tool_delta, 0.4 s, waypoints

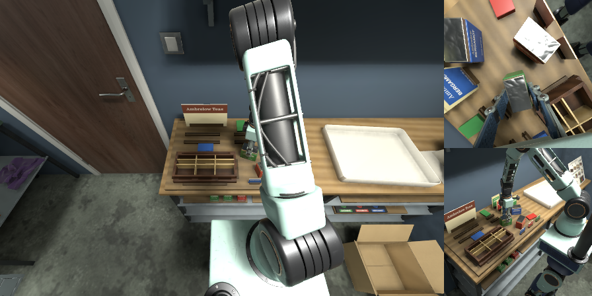R 142 698 484, 0 100 0, -35 0 -94, 49. Base. Head 0 55. Camera 1581, 0 82 57, 100 0 0

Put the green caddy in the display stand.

R498501483500500500491 B500500500
